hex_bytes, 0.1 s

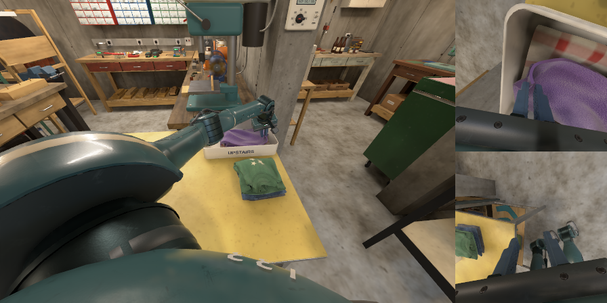R 370 322 -10, -5 93 37, 37 36 -85, 42. L 187 461 662, 18 92 34, -96 23 -12, 10. Base. Head 45 41. Camera 1341, 0 66 75, 100 0 0

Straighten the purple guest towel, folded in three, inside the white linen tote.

8008008008008008009F08027FF8047F47FA800D73800800800800800
